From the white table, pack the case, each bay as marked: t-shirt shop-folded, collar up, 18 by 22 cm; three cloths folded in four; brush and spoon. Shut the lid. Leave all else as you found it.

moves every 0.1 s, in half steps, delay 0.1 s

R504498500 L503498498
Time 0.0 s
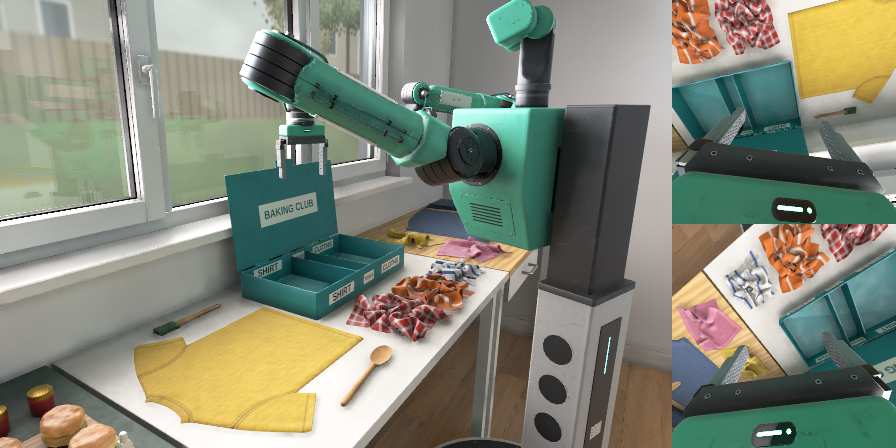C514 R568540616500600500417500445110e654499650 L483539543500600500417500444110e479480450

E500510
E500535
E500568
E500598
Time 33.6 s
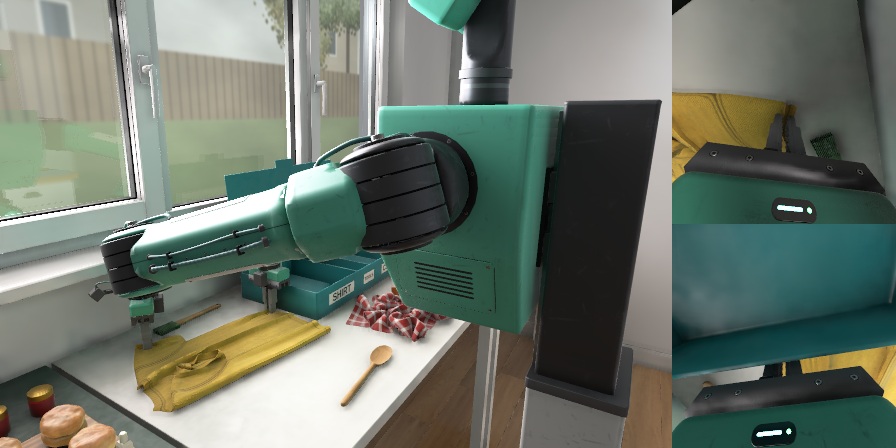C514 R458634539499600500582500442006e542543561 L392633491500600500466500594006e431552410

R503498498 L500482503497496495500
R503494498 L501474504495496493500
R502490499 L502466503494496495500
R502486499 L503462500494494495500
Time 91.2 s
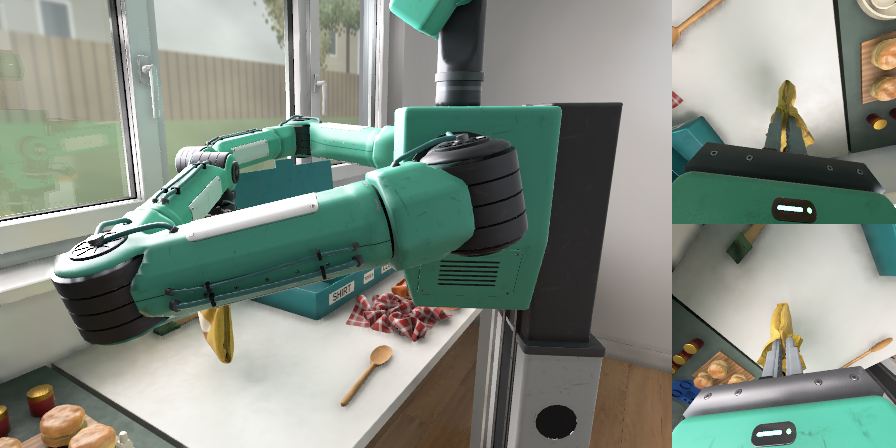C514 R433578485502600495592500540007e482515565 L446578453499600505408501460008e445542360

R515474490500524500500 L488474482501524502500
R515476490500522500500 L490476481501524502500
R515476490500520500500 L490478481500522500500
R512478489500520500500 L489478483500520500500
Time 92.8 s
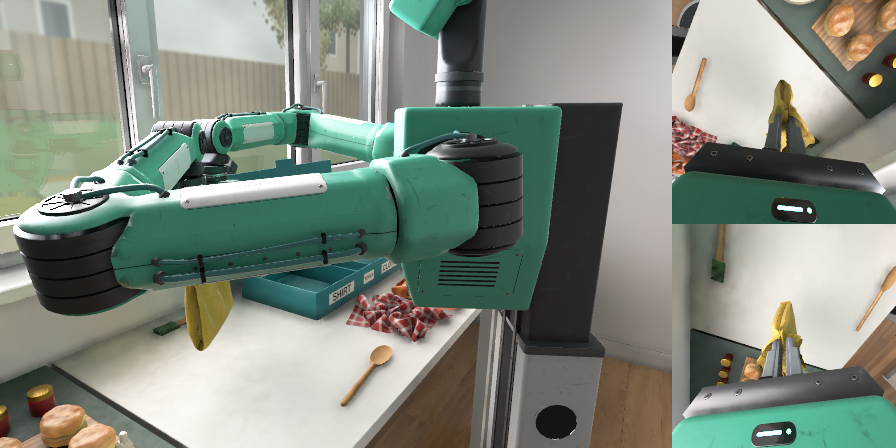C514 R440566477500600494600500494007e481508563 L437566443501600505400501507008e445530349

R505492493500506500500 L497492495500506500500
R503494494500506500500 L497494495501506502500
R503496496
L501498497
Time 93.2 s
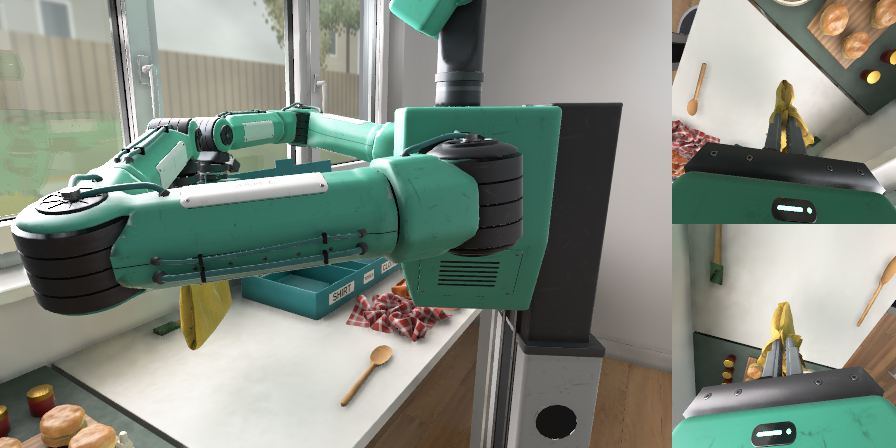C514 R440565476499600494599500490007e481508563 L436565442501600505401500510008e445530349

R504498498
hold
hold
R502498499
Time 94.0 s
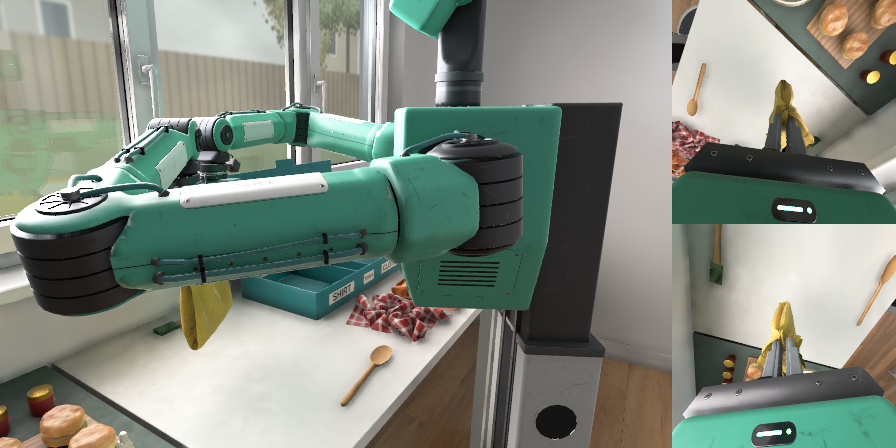C514 R440565475499600494599500490007e480508563 L436565441501600505401500510008e445530348

hold
hold
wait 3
B500499499
B497494493
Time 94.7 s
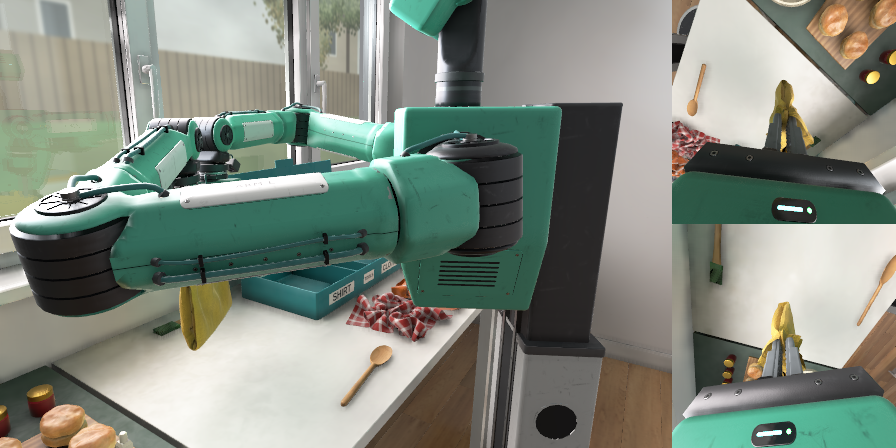C514 R440565476499600494599500490007e481508563 L436565441501600506401500510008e445530348

B492484483
L506496506 B487474472
B482464461
B477456451
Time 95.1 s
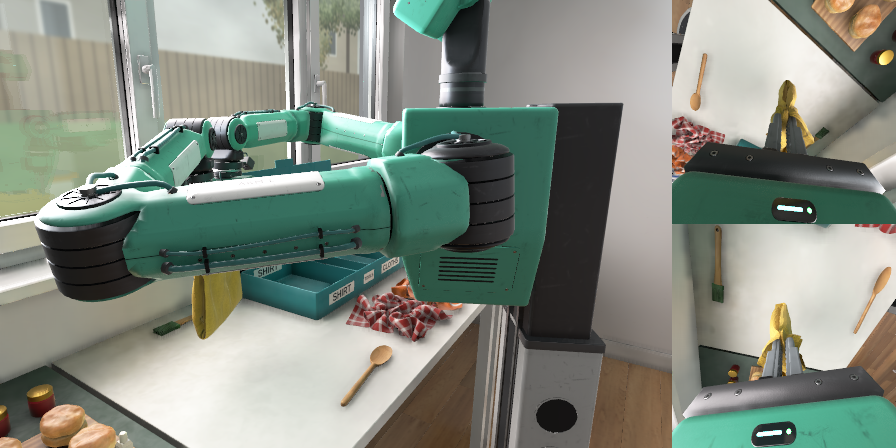C514 R450565495499600495598500482007e498508579 L443565461501600506402500518008e445529368

B473449444
B471445439
B470444437
B469444436
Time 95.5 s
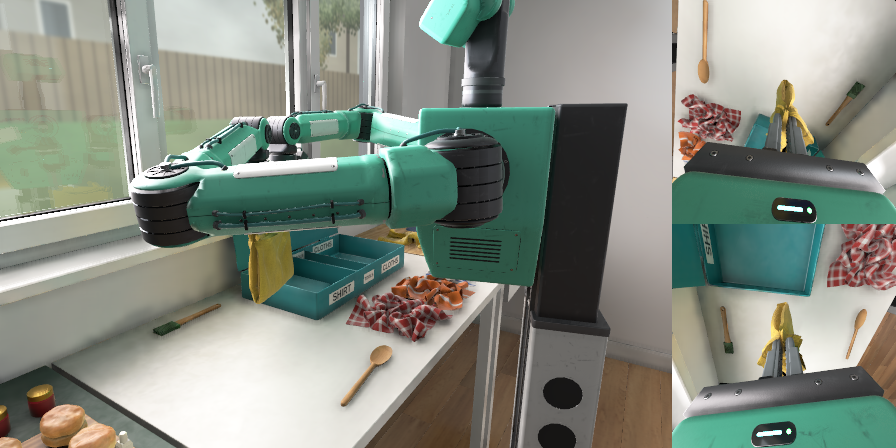C514 R479565537498600495593500464007e541508610 L466565505502600505407500536008e451529412

R502498496501500501500 B470445438
B472448442
B475454447
B479460455
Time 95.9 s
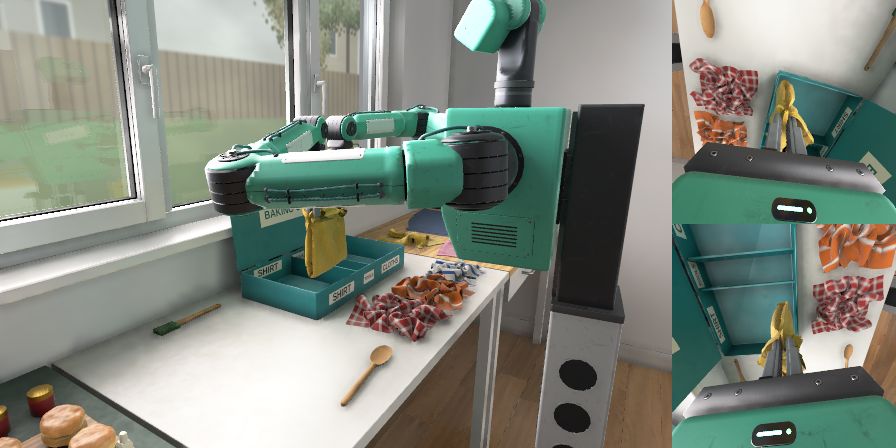C514 R514565571496600495586501448007e587508632 L496564542503600504414500552008e464529453

R498498493 B484468465
B489478476
B495490487
hold
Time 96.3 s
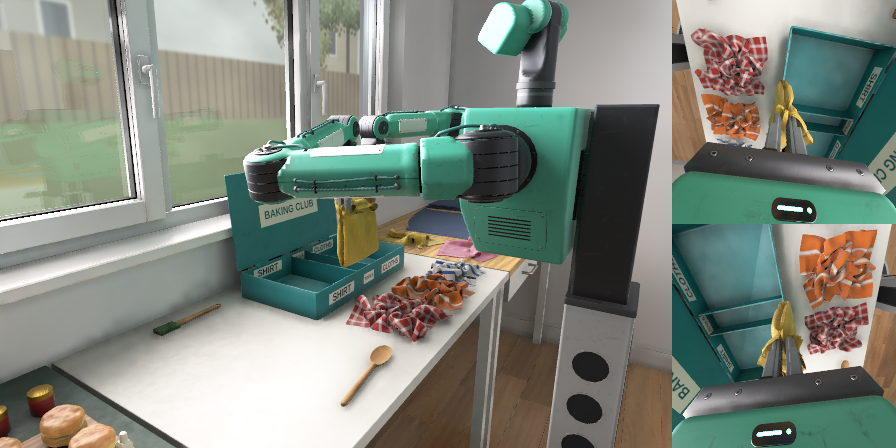C514 R532565584496600496581501442007e609508640 L511564557503600504419500558008e472530471

hold
hold
hold
hold
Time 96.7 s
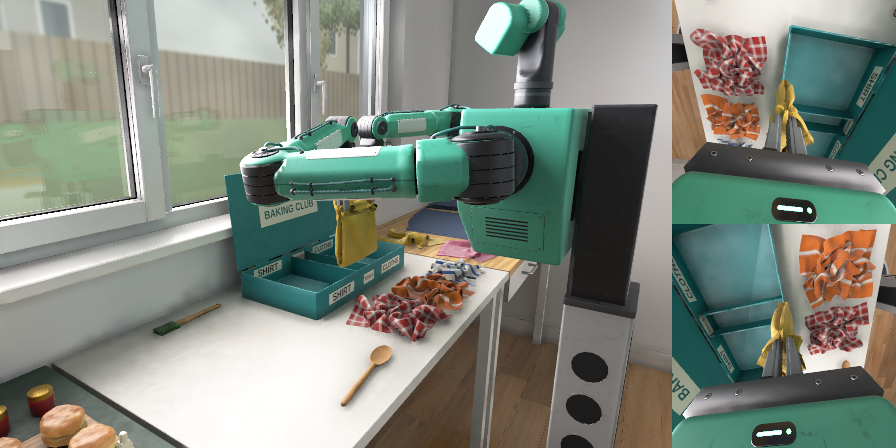C514 R530565583497600496581501442007e609508640 L510565556504600505419500558008e472530471

hold
hold
hold
hold
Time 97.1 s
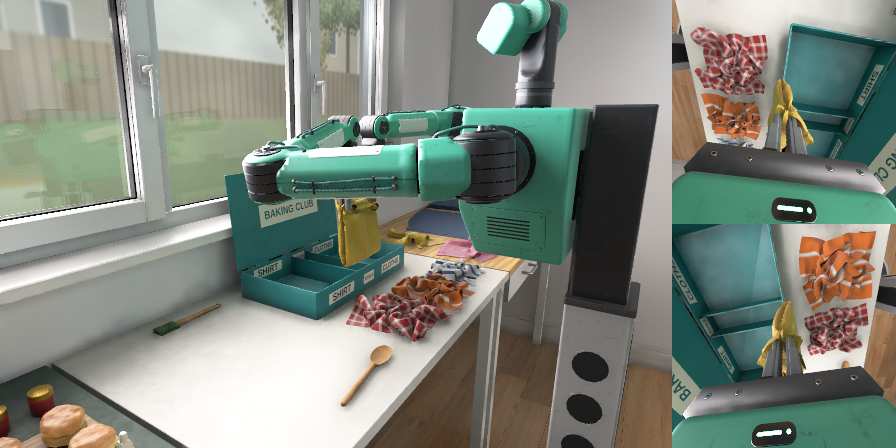C514 R531565584496600496581501442007e609508640 L510565557503600504419500558008e472530471

hold
E506500
E526500
E554500
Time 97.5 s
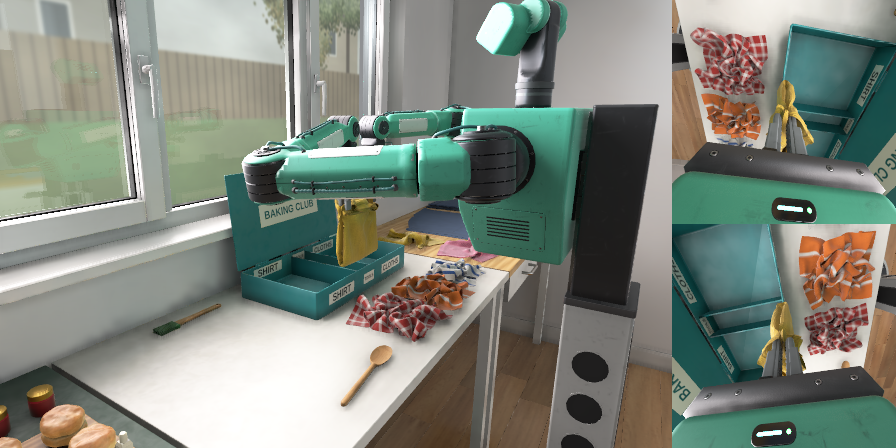C514 R531565584496600496581501442007e609508640 L510565556503600504419500558008e472530471

E576500
E578500
E559500
hold
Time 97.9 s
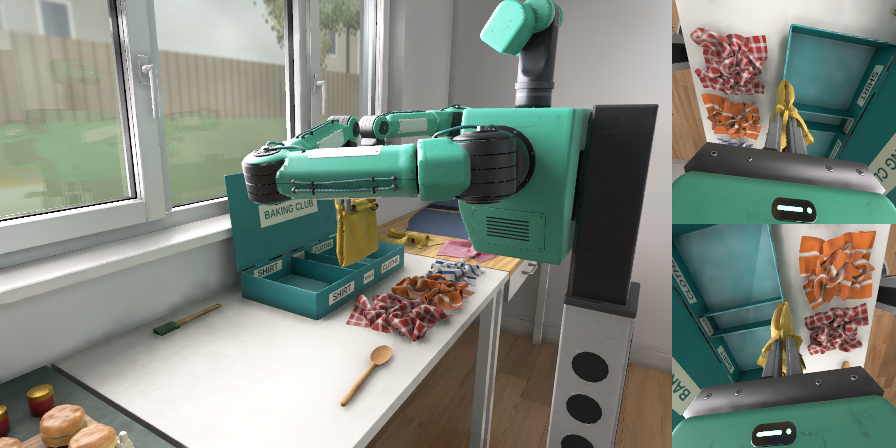C514 R531565584496600496581501442007e609508640 L510565556503600504419500558008e472530471

hold
hold
hold
hold
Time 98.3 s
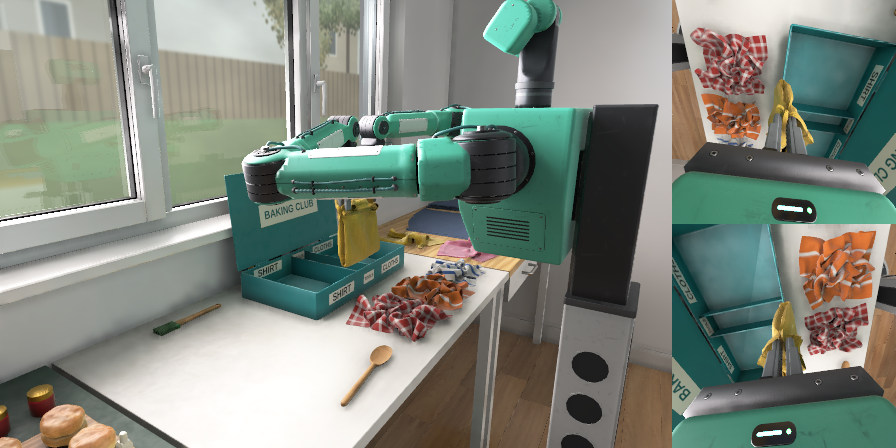C514 R531565584496600496581501442007e609508640 L510565556503600504419500558008e472530471

hold
hold
hold
R492498496500502500500 L492498496501502502500
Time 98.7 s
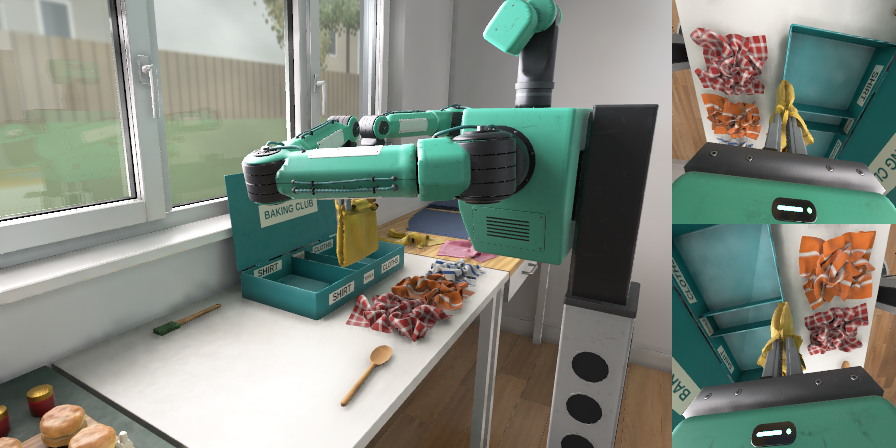C514 R531565584496600496581501442007e609508640 L510565556503600504419500558008e472530471

R484496494500504500500 L484500494501504502500
R475496493 L478500494
R474498494501500502500 L475500493501500502500
R471498494502498503500 L470498492502500503500
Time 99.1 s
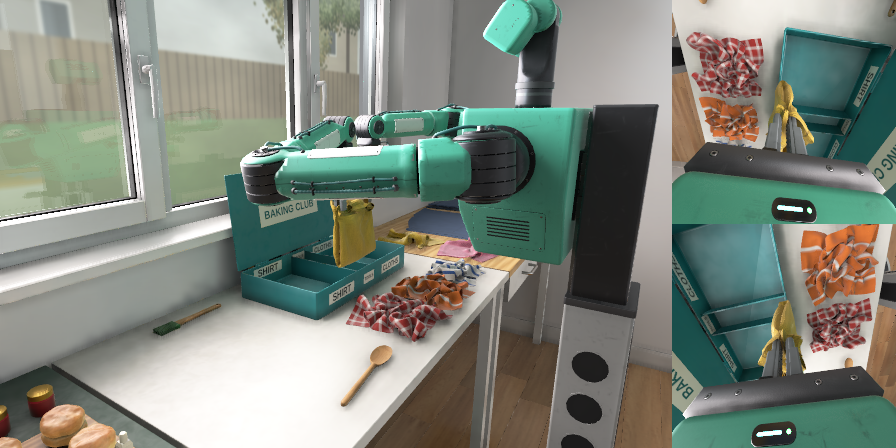C514 R526565583496600496580501441007e605508638 L506565556502600505420499559008e471530468

R465498493 L467498492502500503500
R458498493503500505500 L461498494502498503500
R452498495505500507500 L454498494503498505500
R448498496505498507500 L448498496505500507500
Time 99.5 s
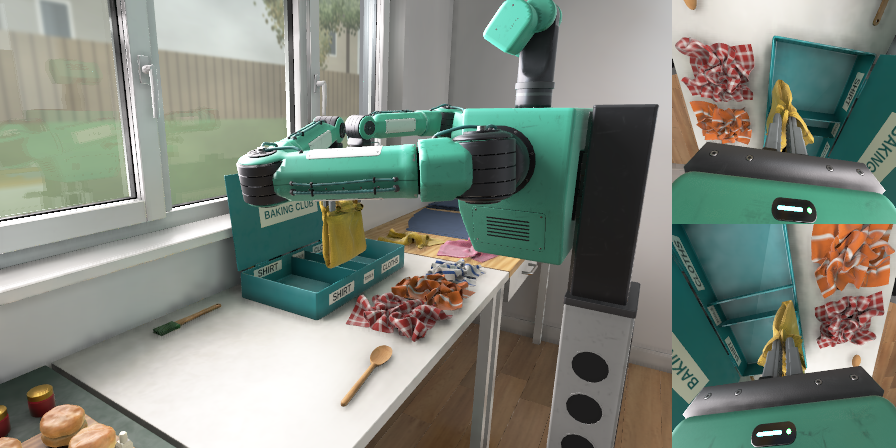C514 R517565582493600498581505441007e598508635 L497565555500600507419496558008e470529464

R443498499505498507500 L444498498505500507500
R438500503506500508500e458496476 L440498501506498508500
R436500507507500510500 L436500507507498510500
R434500511507498510500 L434500511505500511500
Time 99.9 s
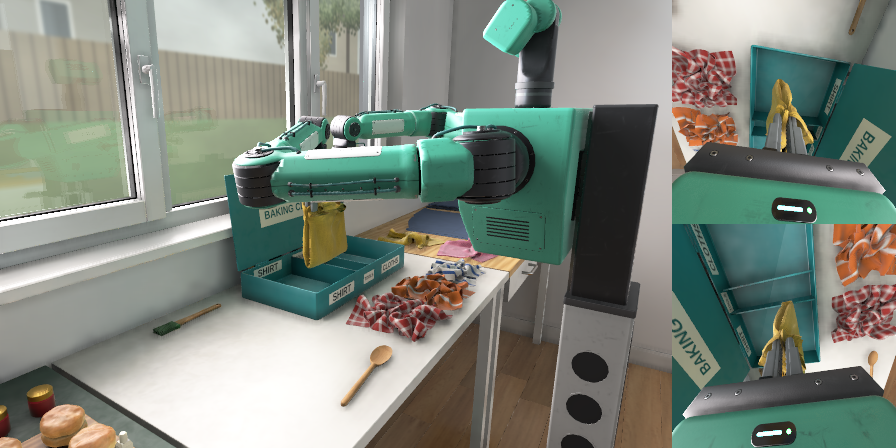C514 R505565582489599502581510442007e591507631 L485565555495599511419490558008e470529460

R433502516508500511500 L432502515507500513500
R432506522509500513500 L432506522509500513500
R430512523510500515500e466508477 L430512523510500515500e499502498
R431518525512500516500e469510478 L434516525512500516500e501504502
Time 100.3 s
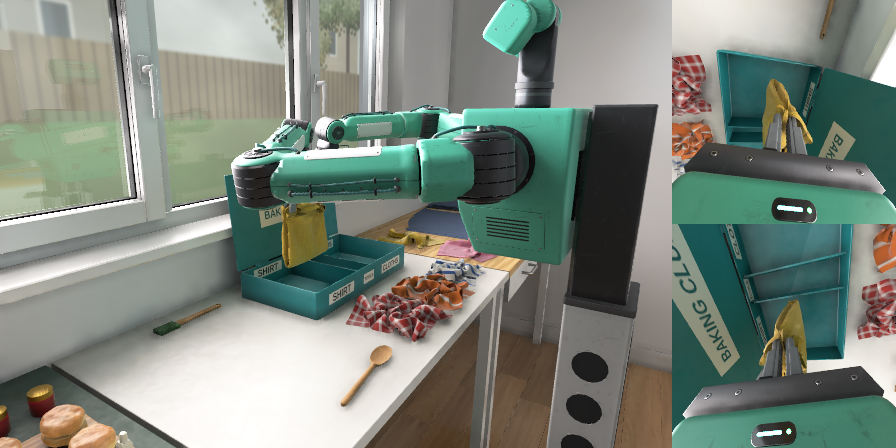C514 R489566586481598507580520444007e584508627 L470566559487598516420480557008e470529459

R438518527512500516500e472514481 L437520525512500516500e501508504
R448520527509500516500e477518485 L448522527510500515500
R457522526507500513500 L459520525508500511500
R467524523507500510500 L467522523507502510500
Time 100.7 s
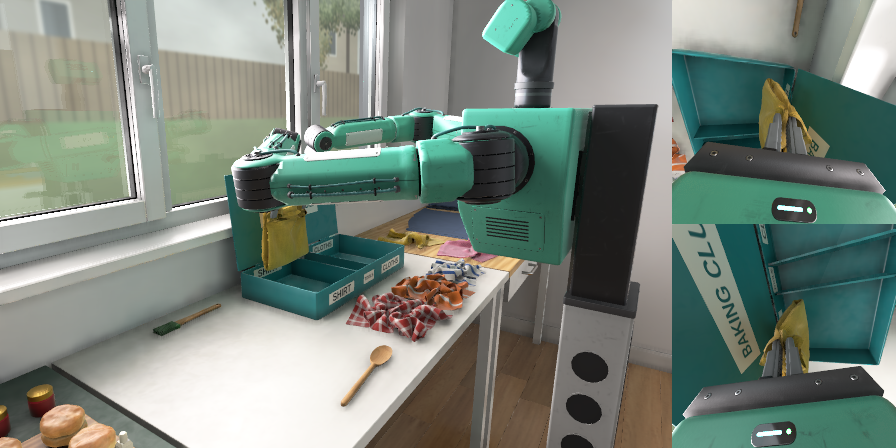C514 R475572593470594515577533446007e577512622 L455572565476594523423467554008e470531460

R475526520506500508500 L472524520506500508500
R479526515505500507500 L479528515505500507500
R482526513503500505500 L485526513503500505500
R487524509 L488524511502500503500
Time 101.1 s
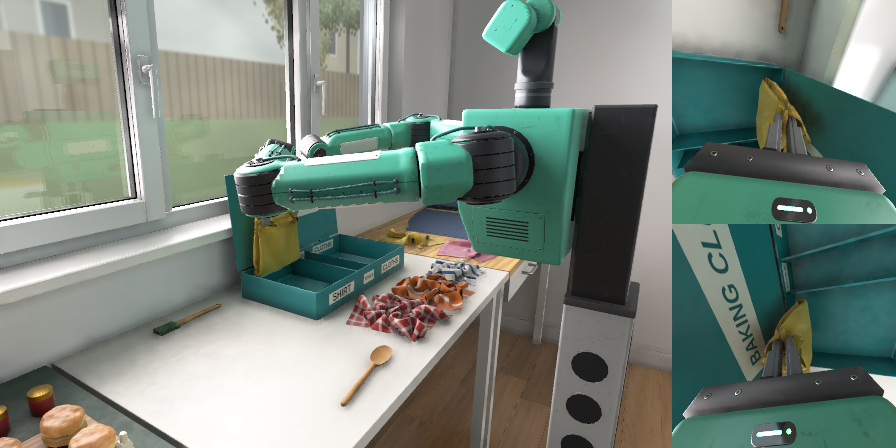C514 R469578596466592518576538447007e575516621 L449578569471592526425461553008e471535461

R491520509502500503500 L491520509502500503500
R493518507 L492518506502500503500
R495516506502500503500 L493516505502500503500
R497508502 L498508504
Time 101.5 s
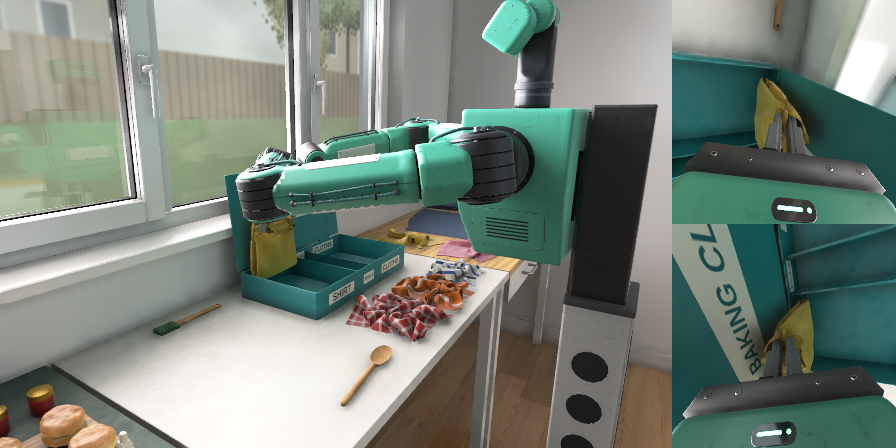C514 R467583598464591519575540448006e574519620 L447583571470591528425459553008e471537462

R500500500
hold
hold
L502498499
hold
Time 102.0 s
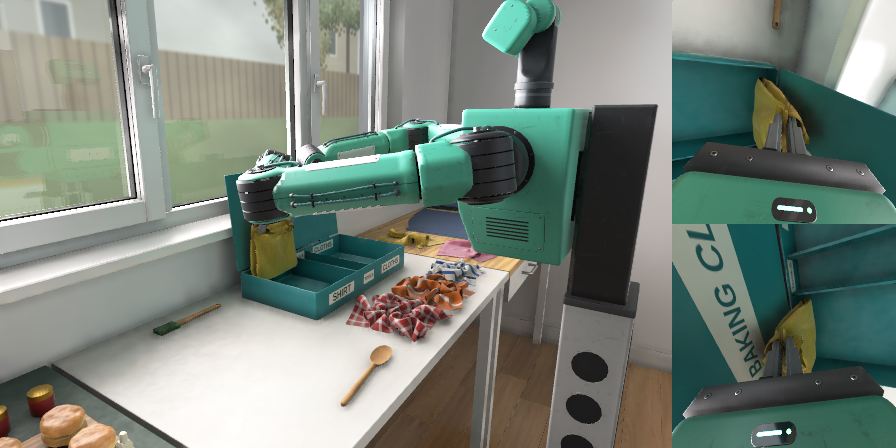C514 R467583598464591520575541448006e574519620 L447583571470591528426459553008e471537463

R504498502 L503498500
hold
hold
hold
hold
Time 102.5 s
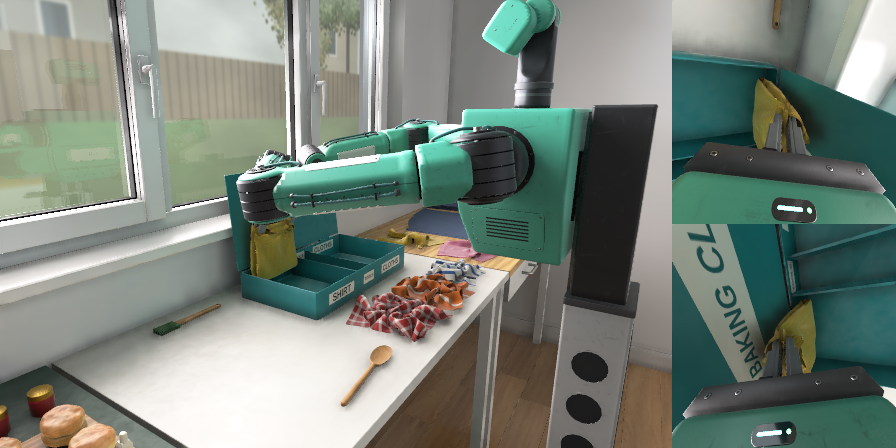C514 R467583599464591519575541448006e574519620 L447583571470591528426459553008e471537463

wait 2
R503502498498502501500 L503504500
R503508498 L502510499
R504512499500500503500 L503512498501500502500
R504514499502500503500e496508498 L505512497
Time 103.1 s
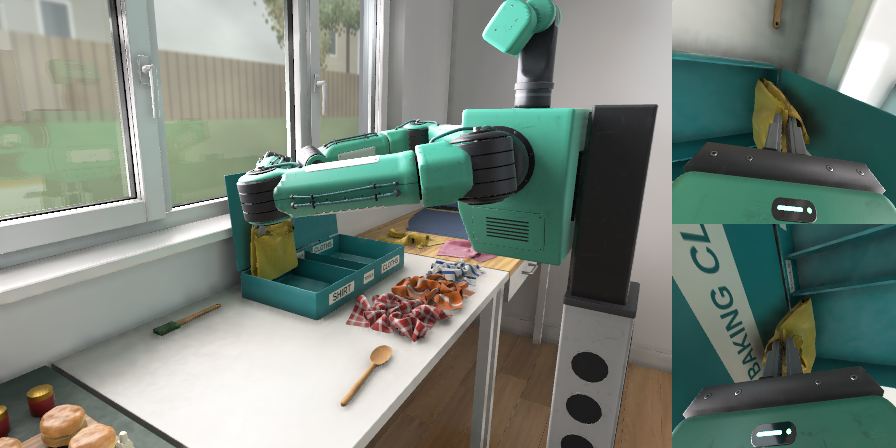C514 R467585599463591519574541447006e574520620 L447585571469591528426459553008e471538463

R505516497e498506497 L506514498502500503500
R507516495502500503500e499506498 L507516495
R508516494502500503500 L508516494502500503500
R508514494503500505500 L509512496503500505500
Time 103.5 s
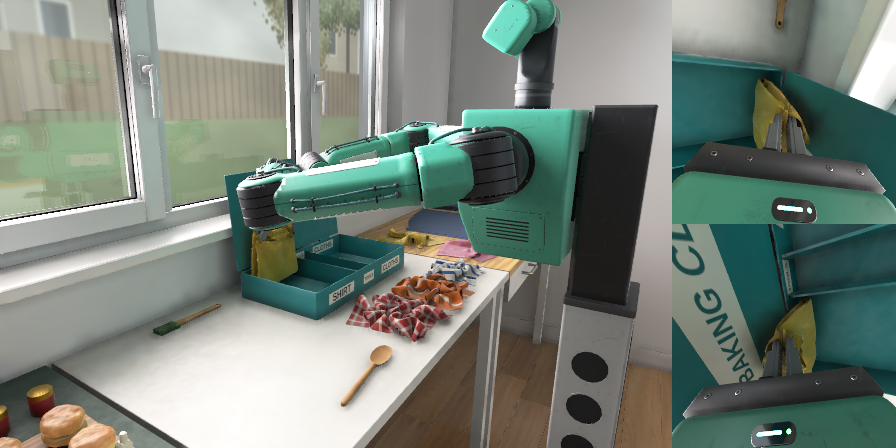C514 R468589598461590521573544448006e575521621 L448589570468590529426457552008e471541461

R516518491505500507500 L516516491505500507500e501508487
R522518486505500507500 L522518486506500508500e500508483
R524516483505500507500 L526518481505500507500
R528518480503500505500 L528518480503500505500
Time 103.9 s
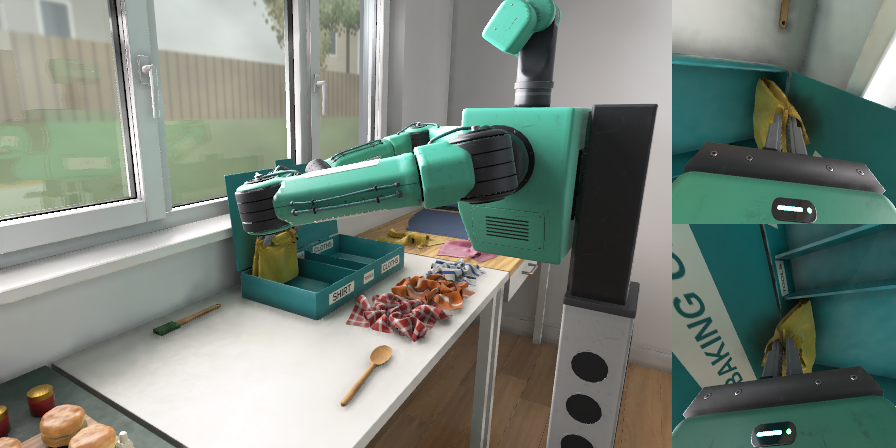C514 R471593595457587524571549449006e577522622 L452593568463587532429451550008e471543457

R530520481 L528520480
R532522479 L532522479
R534522478 L534522478
R534522476 L535522477
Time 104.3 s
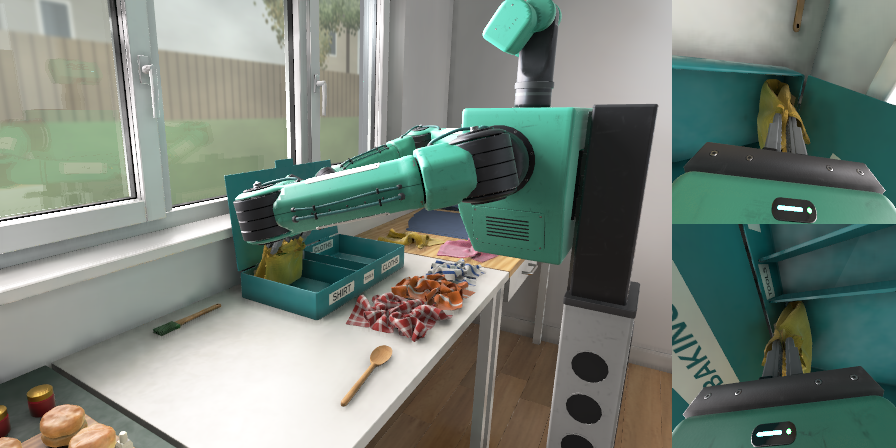C514 R478598591456587524571550450006e579524624 L458598563462587533429450550008e471546452

R533524477 L534524476
R533528477 L533526477
R532530479499500498500 L531528478499500498500
R532532479497500495500 L532532479497500495500
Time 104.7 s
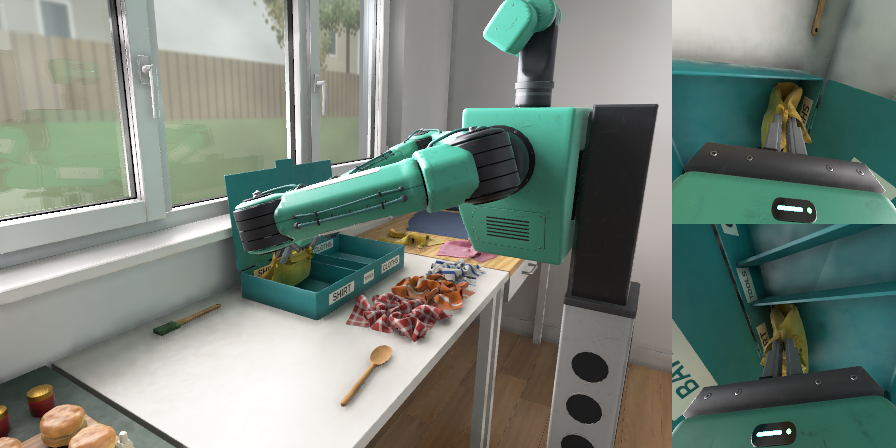C514 R484605586457587524571549449006e580528625 L465605558463587533429451550008e472549449

R530532481495500493500 L530532481495500493500
R528532480495500493500e498516497 L528532480495500493500
R526532481494500492500e498514497 L524532483494500492500
R524530483494500492500e498514497 L523532484494500492500
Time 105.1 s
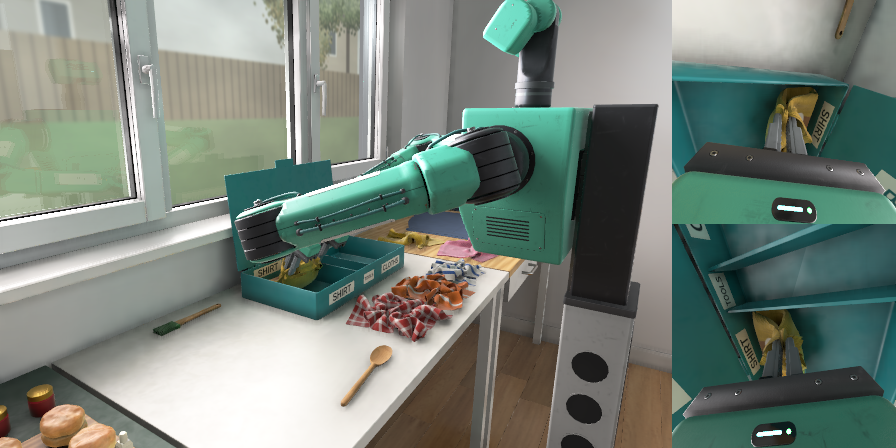C514 R490612582462590521573543448006e581531625 L471612554467590529426457552008e473553447

R521530485494500492500 L522530486494500492500
R520530486494500492500 L521528488494500492500
R516528488494500492500 L516526488494500492500e502506503
R516524491495500493500 L515526490495500493500e502504506
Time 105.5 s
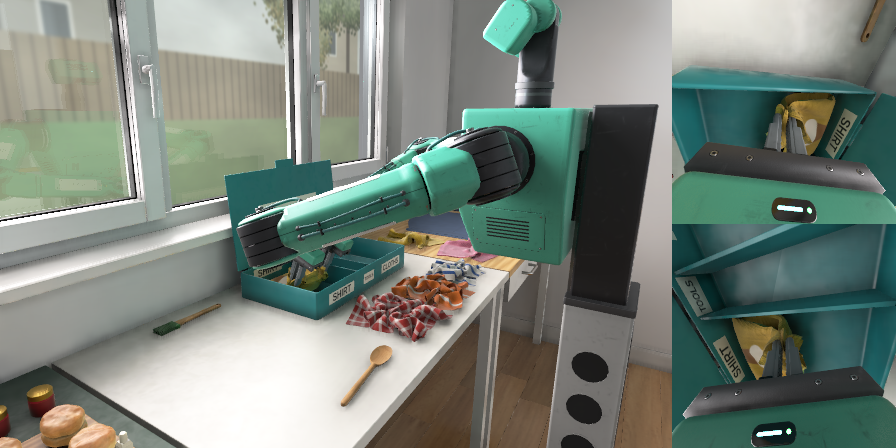C514 R494619579467593517576536446006e580535624 L475619552473593525424464553008e474555447

R513522493495500493500 L511522492495500493500
R511522495494500495500 L513520493495500493500
R508518494494500495500 L509518496495502493500
R507516495497500495500 L508516497497502495500
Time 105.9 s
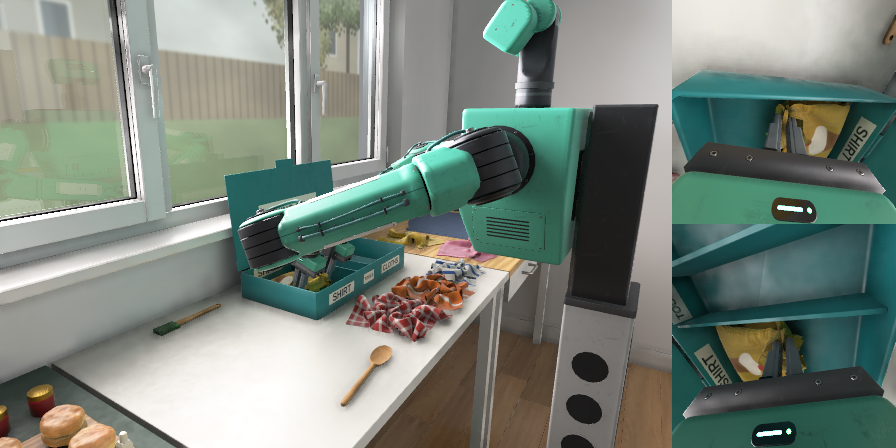C514 R496624578472595513577531445006e581538624 L476624550478595522422469555008e474556448

R505514497497500495500 L505514497497500495500
R506514498497500495500 L505512497
R504512499498500497500 L504512499498500497500
R503510498498500497500 L504510499498500497500
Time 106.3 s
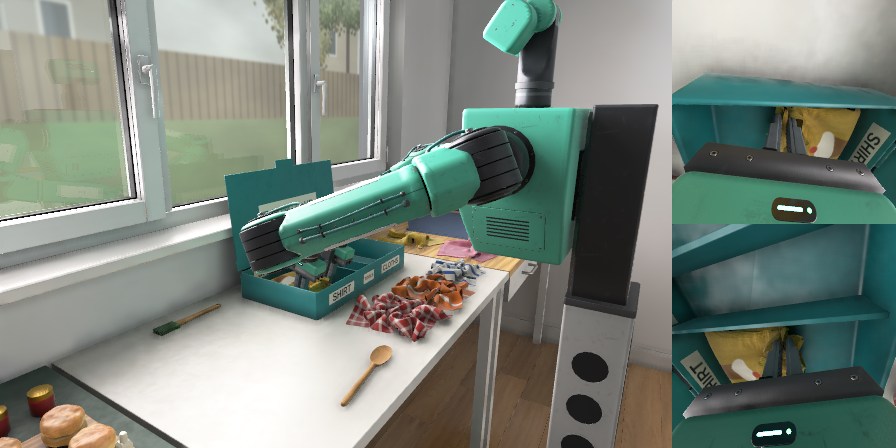C514 R497627577475596511578527444006e580539624 L477627550480596520422472555008e475557448

L503506498498500497500
R502500499
hold
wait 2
R503500500
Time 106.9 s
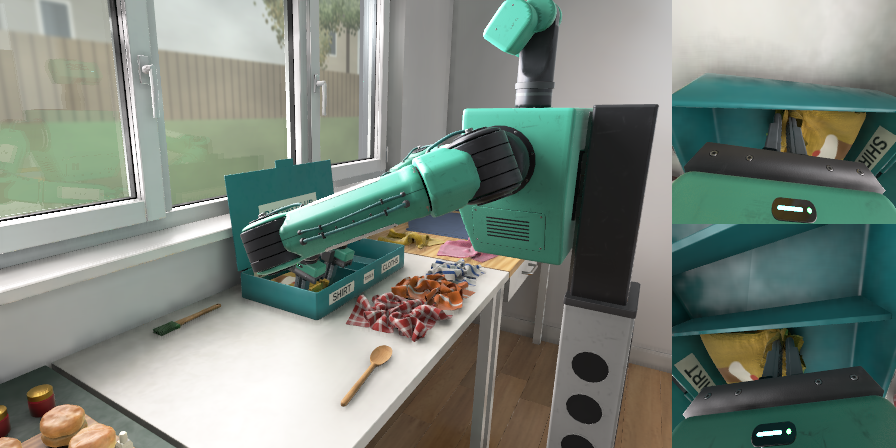C514 R497628577476596510579526444006e580540623 L477628550482597519421474556008e475558448

hold
hold
R502500499
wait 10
R503498500500500500510 L502498499500500500508
R504498499499500496500 L503500498499500498500
R506500498498500494514 L505500497497500495516
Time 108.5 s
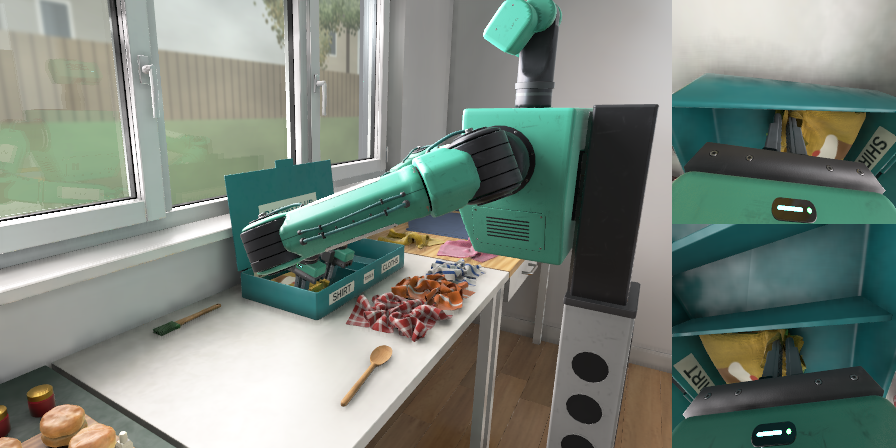C514 R497628577476597510579525444017e580540623 L477628550482597519421475556016e475558448

R509498496495498493500 L511498495495500493500
R514498492494500492500 L514498492494500492500
R519498489493500490500 L519498489491500491500
R523498484493500490500e496496498 L521498485490500490500
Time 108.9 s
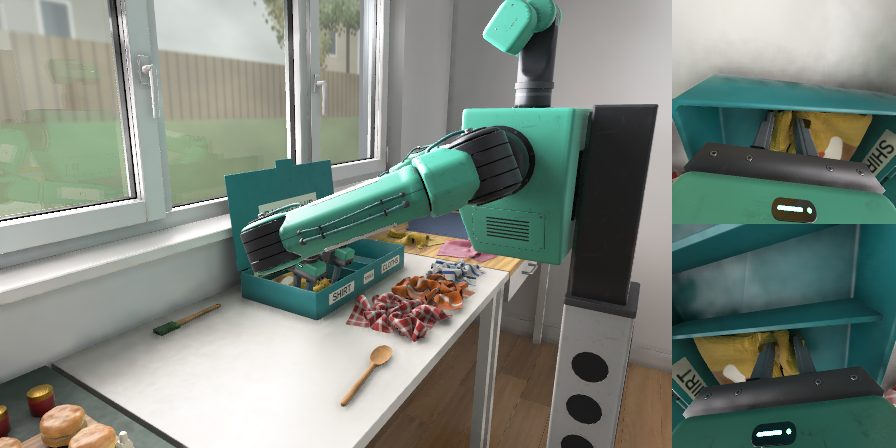C514 R499628576482598507580518443028e580540623 L479628548488598515420481557028e475558449

R523498484493500490500e496496498 L523498484492500489500
R523498484492500489500e499504498 L523498484492500489500
R526498484492500489500 L523498484492500489500
R524496485492500489500 L522496486493500490500
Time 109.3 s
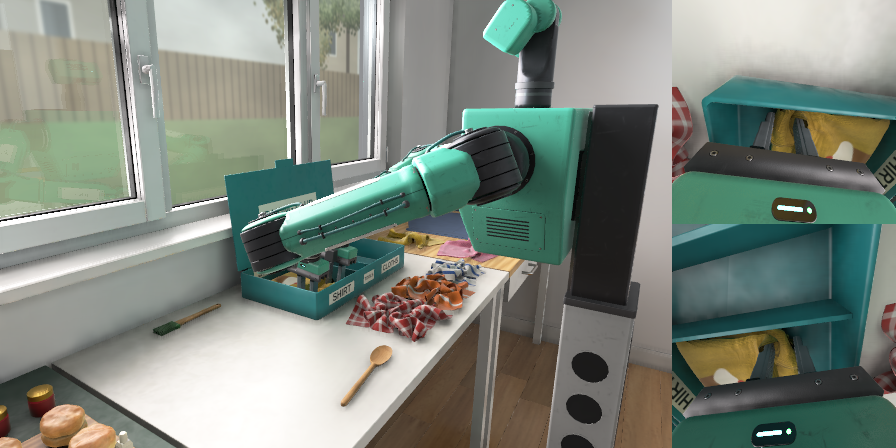C514 R504628573490600501581509443029e580540623 L484628545496600509419492558028e475558449

R520494486493500490500 L521492488493500490500
R516490488494500492500 L518488487494500492500
R514482492 L513482491
R511472495 L510474493
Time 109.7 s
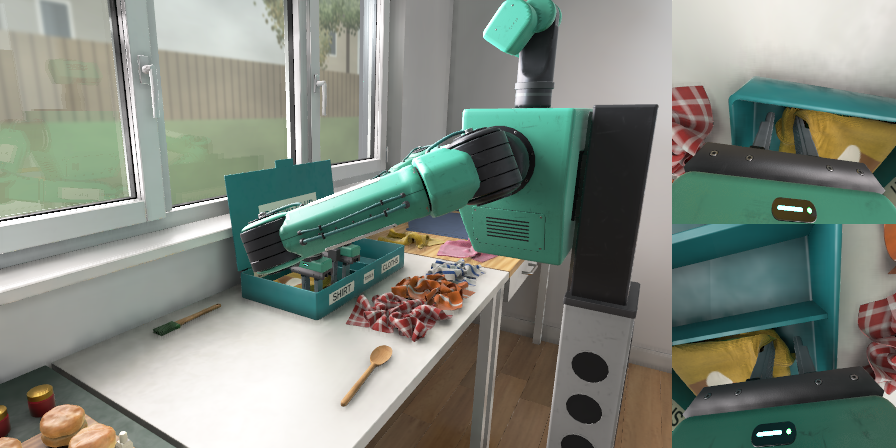C514 R507627570497600496582500442028e581540624 L488627542503600504418500558028e475557448

R506460498 L505460497
R502448499 L500448500
R497440502 L498440504
R492434506e498464504 L495434506e490466510
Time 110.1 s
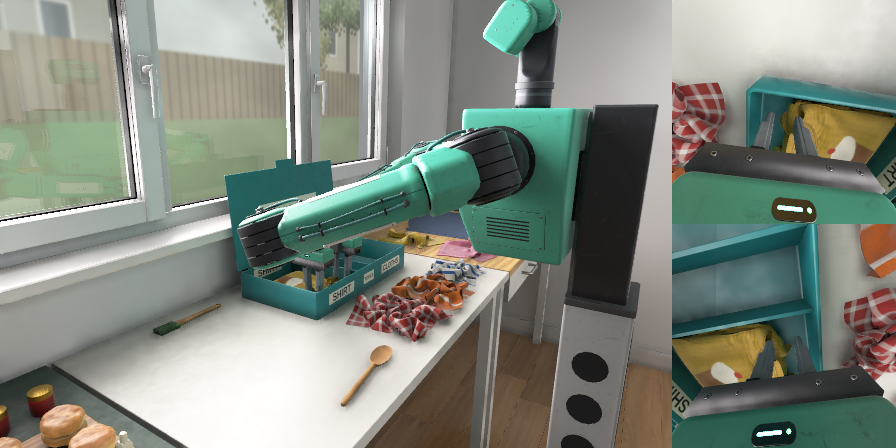C514 R508618570497600496582500442028e582535626 L488618542502600504418499558028e473553448

R492434506e497462502 L491434509
R490436507e500466503 L490438507
R492448506 L492448506
R493460505 L493458505
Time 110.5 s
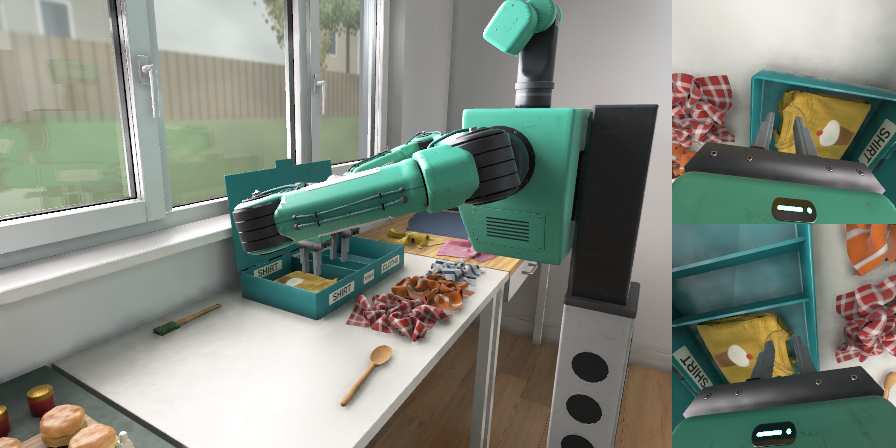C514 R506605571497600496582501442028e582528626 L486606543502600504418499558028e472548449

R497476502 L497478502
L500492500
hold
hold
R496504505499500498515 L498502504499500498515
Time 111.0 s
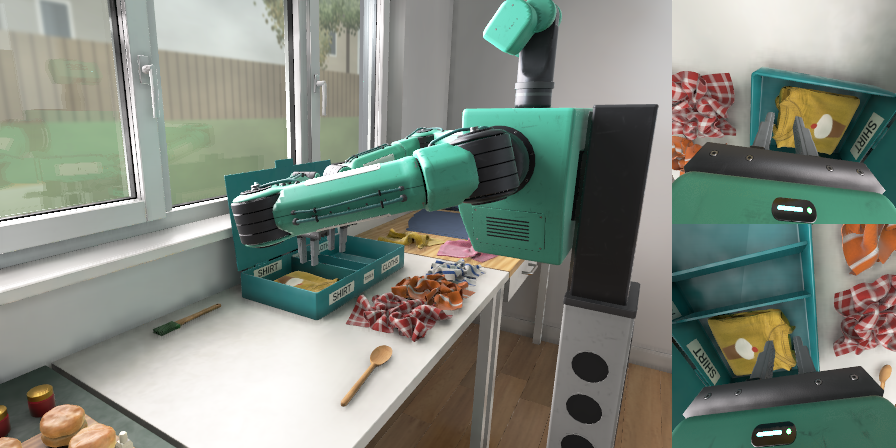C514 R505600572497600496582500442028e582526626 L485600544503600504418500558028e471545449

R490508510499502498528 L491506509498500497528
R485512513497502500500 L485512513
R480516517496500498513 L479516515499500498518
R476522517498498497500 L476522517498500497500
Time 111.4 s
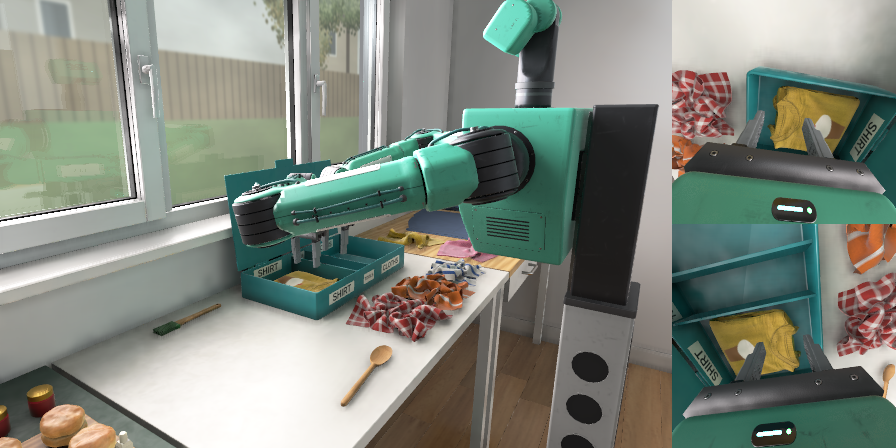C514 R502602574498600494581498442066e581528625 L482602546504600503418502558066e472546452

R472526520498498497513 L472528520498500497513
R471534521498500497500 L471536521498500497500
R470540524498500497514 L469540522498500497513
R472548520498500497500e477528475 L474546521498500497500
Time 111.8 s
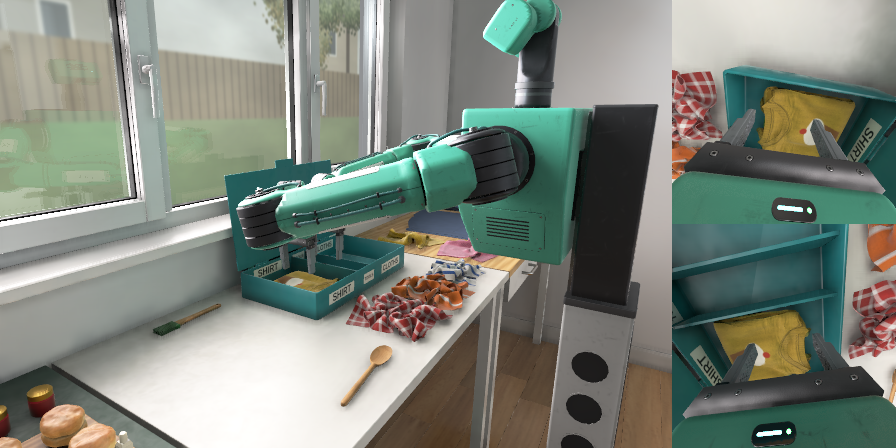C514 R495609579501600492582494443093e577534621 L476609551508600501419506558092e473549458

R475550520498500497500 L476550517498498497500
R482550513 L482548513
R489546508499500498500 L487546509499500498500
R493538505 L495538506
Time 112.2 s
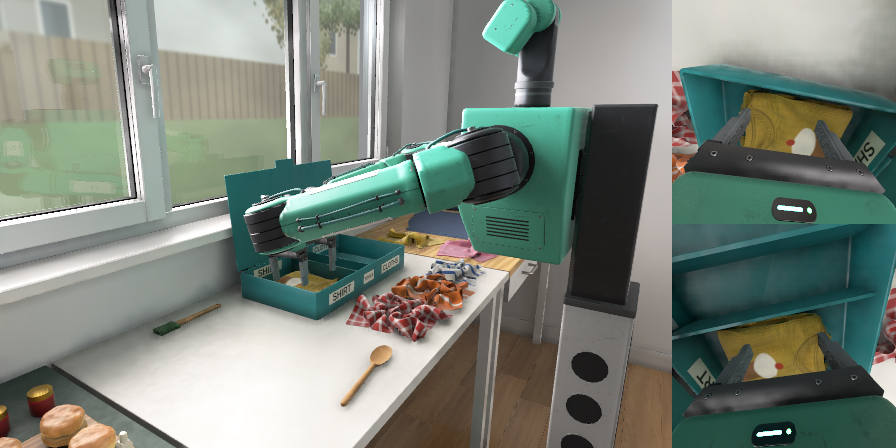C514 R490621582504599491582491443097e573540617 L471620554510599499418509557095e475554463

R498528504 L500530503
R501522502 L501522502
R503518500 L500516500
R502510499 L502508499
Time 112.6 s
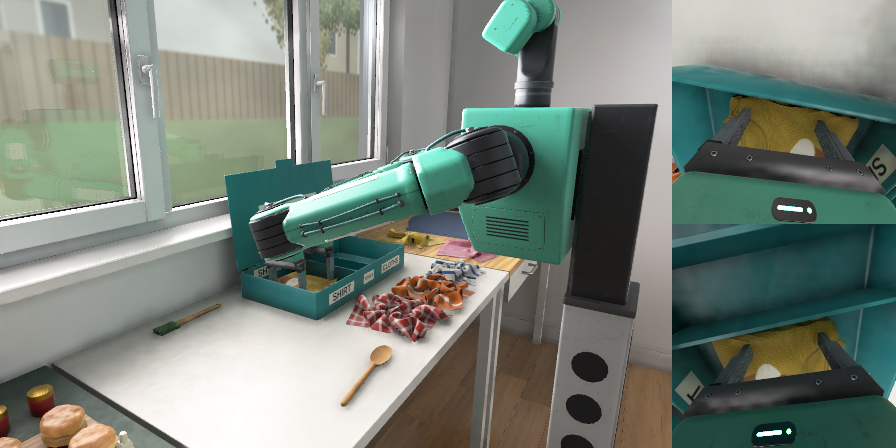C514 R489627583505599490582491443096e572544615 L470627555511599499419509557095e477557464

hold
hold
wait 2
L502500499
R503500500
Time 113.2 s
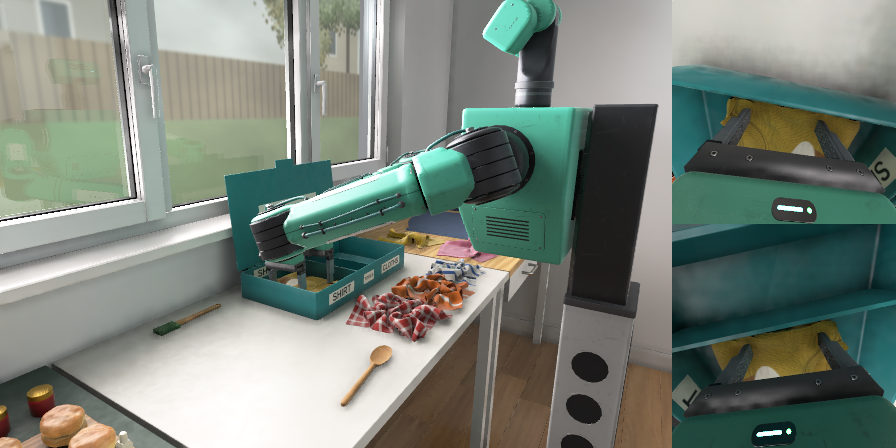C514 R489628583504599490582491443096e572544615 L470628555511599499419509557095e477557464

L502500499
R502502499 L503502500
hold
hold
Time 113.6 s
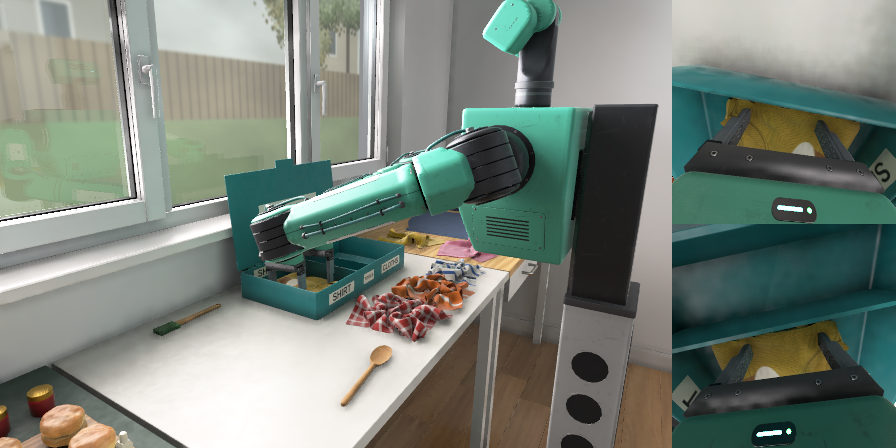C514 R489629583504599490582491443096e572545615 L470629555511599499419509557095e477557465

R503500500 L502500499
hold
L500500500
R498500501 L498500501
R497500502 L497500502
R495500503 L495500503
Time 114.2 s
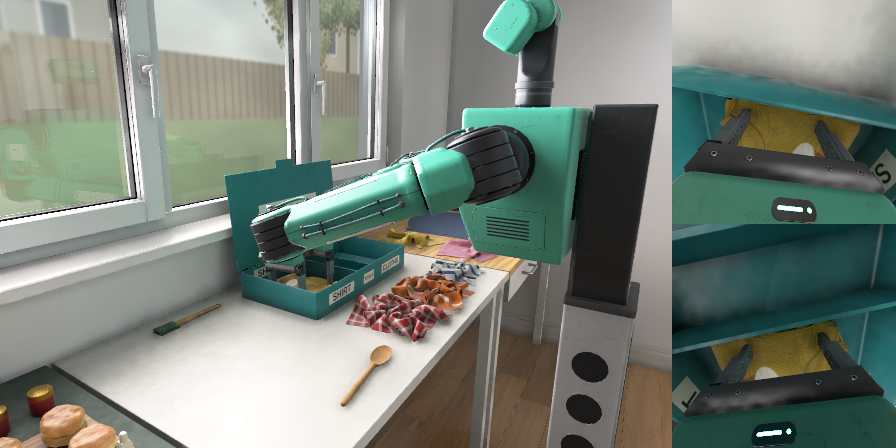C514 R489629583504599490582491443096e572545614 L469629555511599499419509557095e477558465

R492500506 L492500506
R491500509 L491500509
R491500509 L491500509
R490502507 L490500507
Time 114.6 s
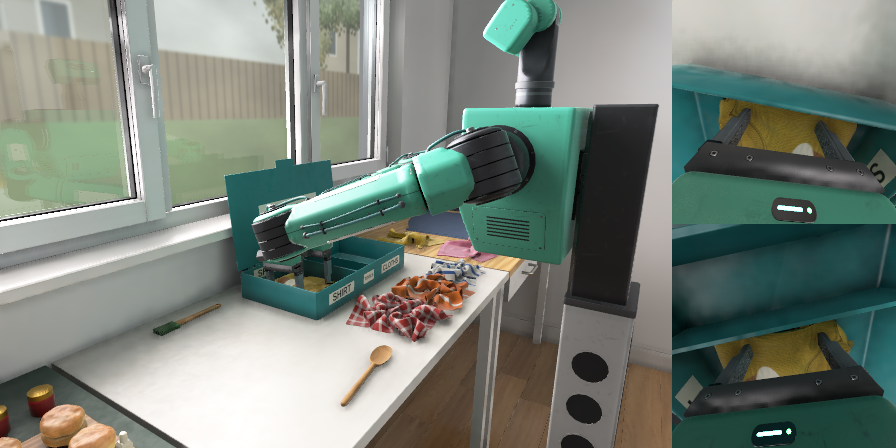C514 R487629585504599490582491443096e571545613 L467629557511599499419509557095e478558467

R492502506 L492500506
R495500506 L492502506
R495500506 L493500505
L495500503
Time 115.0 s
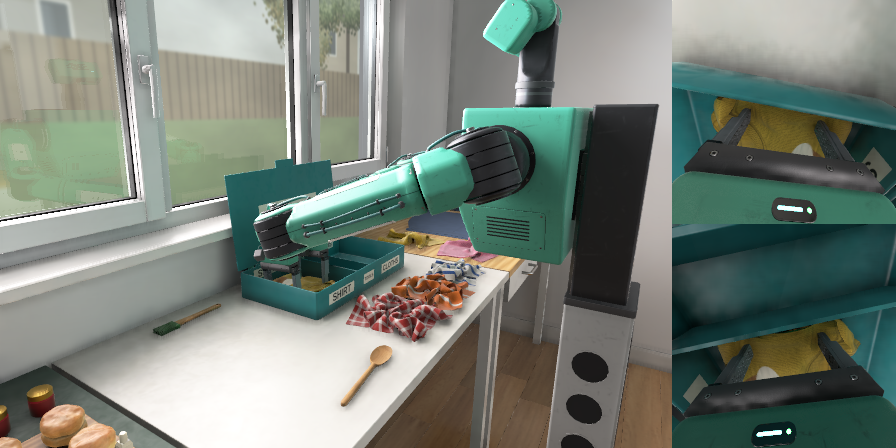C514 R485629586504599490582491443096e569546611 L465629558511599499419509557095e478557469

R498500501
hold
hold
hold
